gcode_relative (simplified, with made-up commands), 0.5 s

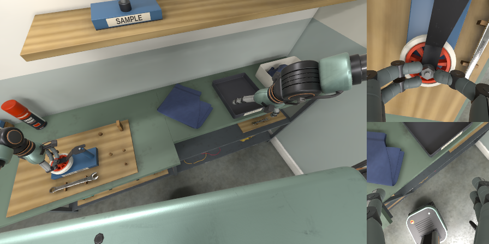R 418 -339 1127, 40 -12 -91, -43 -90 -7, 126, tips 0 -75 146, 12 74 147, -12 74 147. L 422 519 912, 0 0 -100, -94 -33 0, 15, tips 0 16 130, 12 -15 131, -12 -16 131. Base. Camera 121 -11 1574, 52 -9 -85, -17 -99 0

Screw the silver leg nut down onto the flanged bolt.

T2 G91 G1 X1.2 Y0.0 Z-0.1 A0.0 B0.2 C61.9 S14.8
